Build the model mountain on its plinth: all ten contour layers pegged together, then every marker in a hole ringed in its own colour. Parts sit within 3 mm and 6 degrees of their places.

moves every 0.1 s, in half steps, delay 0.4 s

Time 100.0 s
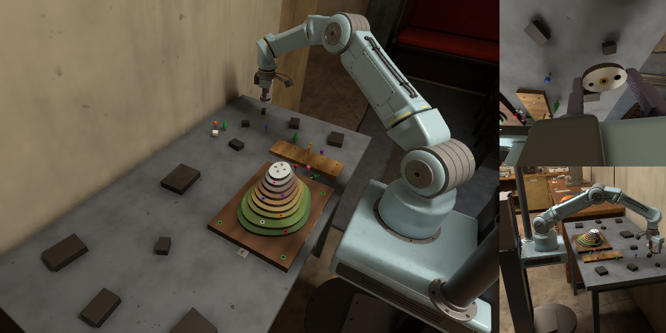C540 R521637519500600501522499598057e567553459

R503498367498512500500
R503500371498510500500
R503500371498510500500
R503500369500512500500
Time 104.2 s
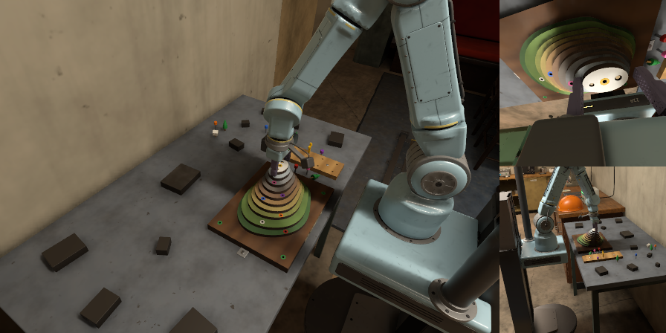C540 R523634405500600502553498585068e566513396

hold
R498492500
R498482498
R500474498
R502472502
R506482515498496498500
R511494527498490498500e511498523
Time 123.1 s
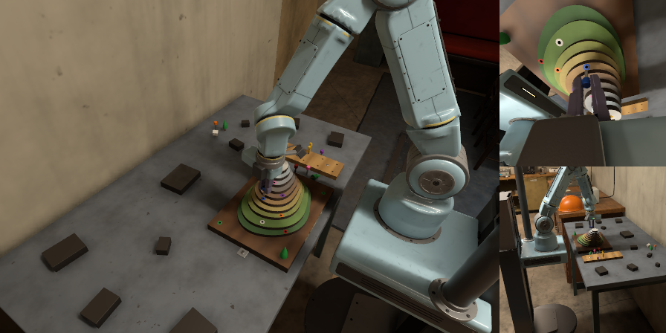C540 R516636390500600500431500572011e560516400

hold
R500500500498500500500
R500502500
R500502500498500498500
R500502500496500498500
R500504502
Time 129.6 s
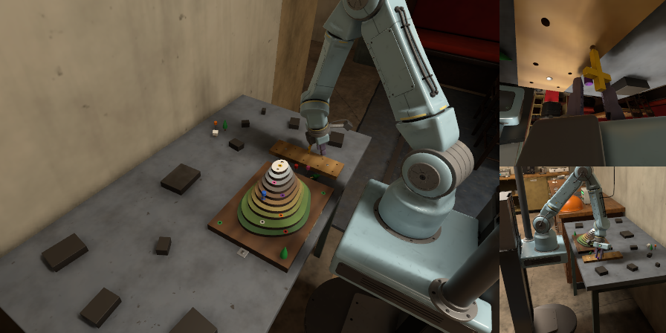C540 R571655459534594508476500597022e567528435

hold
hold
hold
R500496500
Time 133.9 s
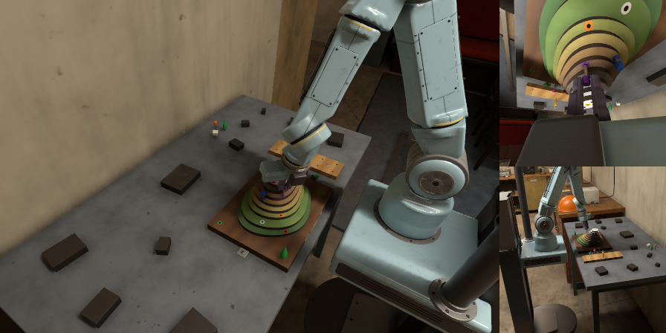C540 R530634393495597522403500477011e568512396

R500510500
hold
R500504500
hold
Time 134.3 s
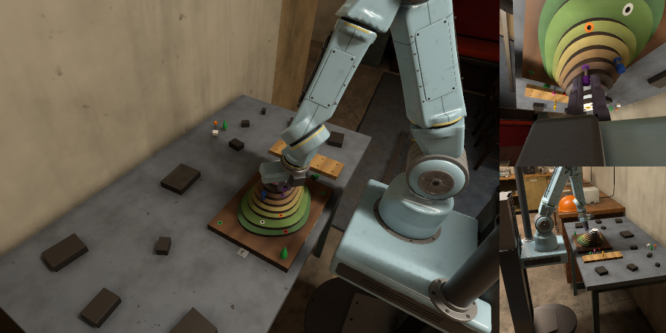C540 R529636393495597522403500477011e566512397

hold
R500502500500500500511
R502500500
hold
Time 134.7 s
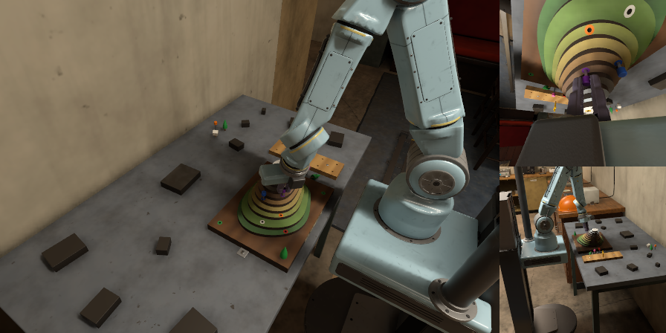C540 R529637393495597522403500477011e565513397

hold
hold
hold
hold
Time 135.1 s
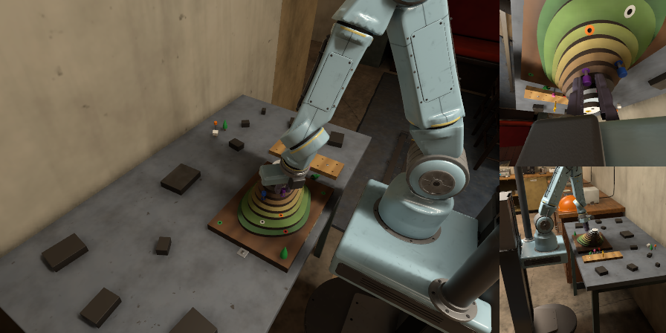C540 R530637393495597522403500477021e565513397

hold
R502492500500500500508
R504482500
R504466502
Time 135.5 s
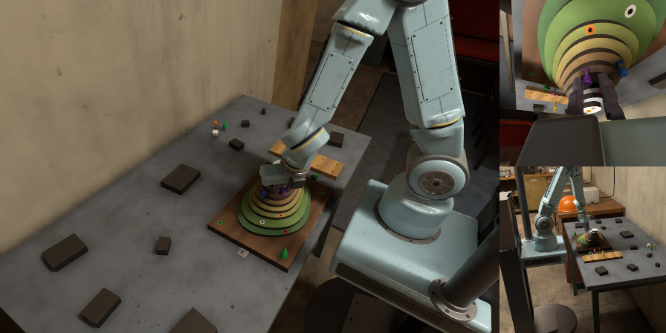C540 R530637393495597522403500477022e565513397

R502454504
R497462512500504498500
R489478525500510498500
R476492552498520500500
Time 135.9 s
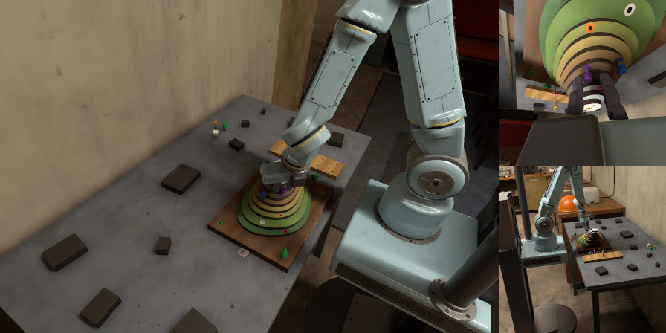C540 R530635393495597522403500477028e567512396

R467498575496528500500
R459500596494536499500
R451500607492540501500
R448500615492542501500
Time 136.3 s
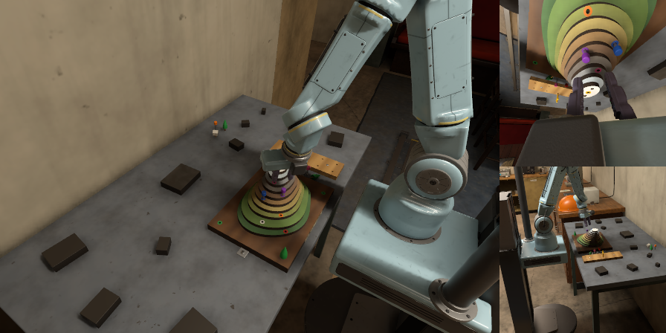C540 R529627396497597522402501480030e575509397

R448502615494542501500
R446502617494542501500
R447500615494542503500
R446500617493542505500
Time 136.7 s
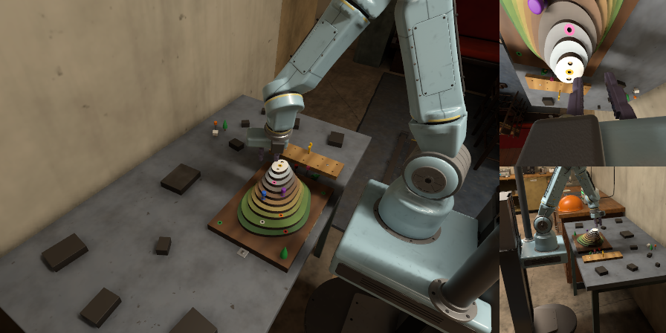C540 R521627416502598518400500506030e572513408

R447500615495542506500
R446502617496542504500
R444508616495542506500
R446522617495542506500
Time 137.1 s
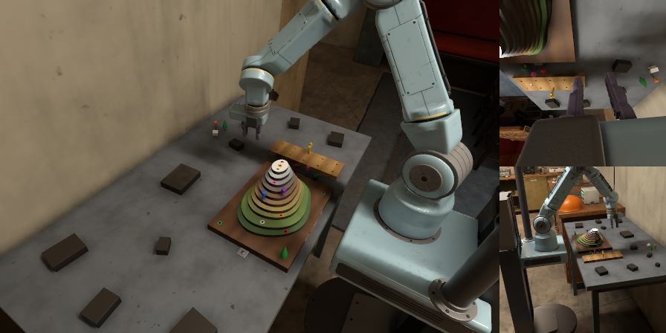C540 R509627442505599511408501538030e566521423

R447536615495542506500
R450554603497536506500
R460564588497532506500
R469562563499524506500
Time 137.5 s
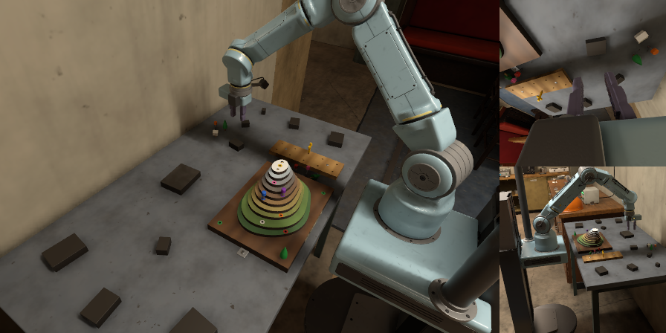C540 R498628468505600505424500565030e560534436

R479552540500514504500
R490532517502506502500
R496518504
R498506498
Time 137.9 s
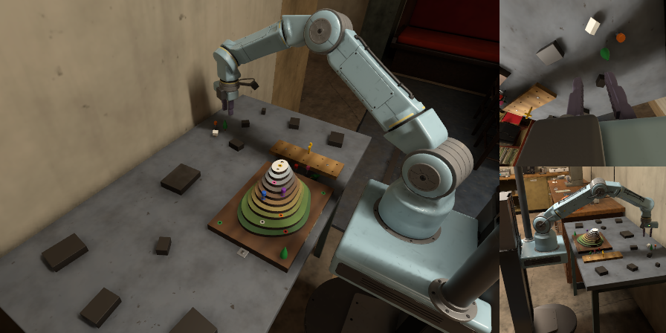C540 R488639490502600501446500584030e550555448

hold
hold
R500500500
hold
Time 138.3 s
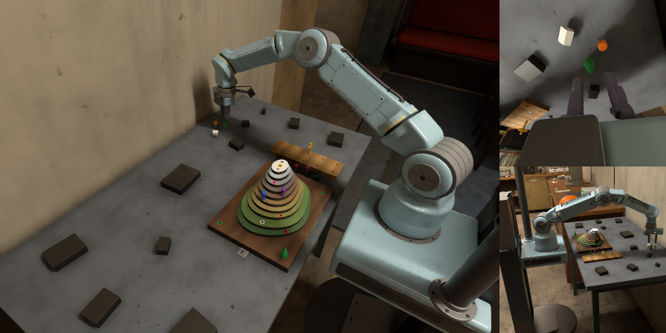C540 R485647496500600501452499588030e547564451

hold
R500502500
R500504500
R500512500
R502520500498502500500
R502526500
R500532500500500500500
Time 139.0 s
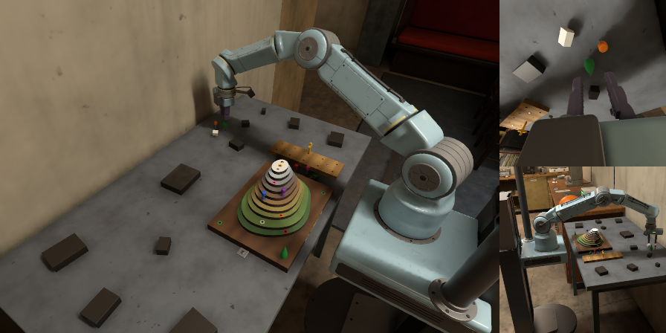C540 R485647496500600501452499587030e547564451

R498534500e499520508
R498530500e501520510
R500520502
R500512502
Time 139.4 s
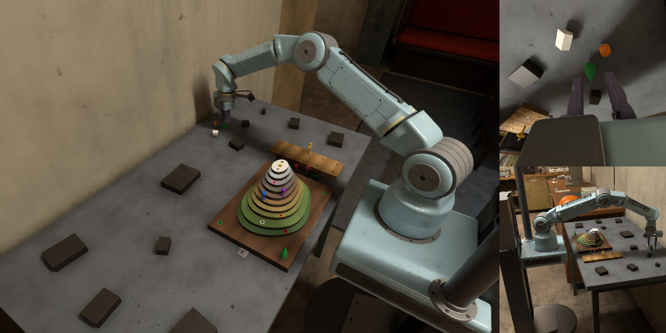C540 R486652496500600501452500588030e547567452

R500506502
hold
hold
hold
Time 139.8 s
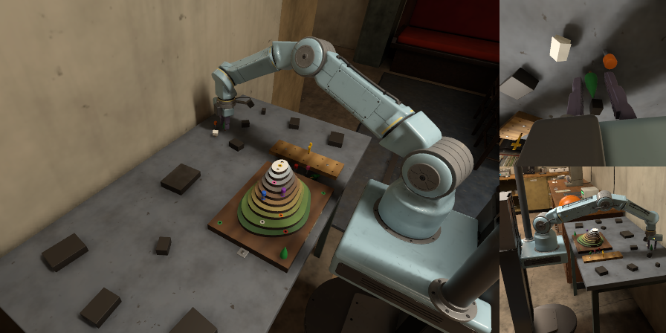C540 R485657496500600501452500588030e546571453

R500500500500500500470
hold
hold
hold
hold
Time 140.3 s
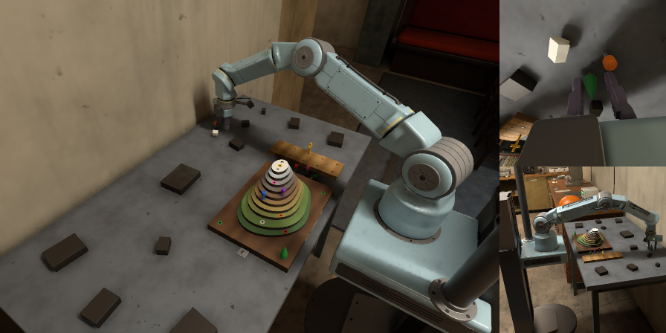C540 R485658496500600501452499588030e546571454

hold
hold
hold
R500490500
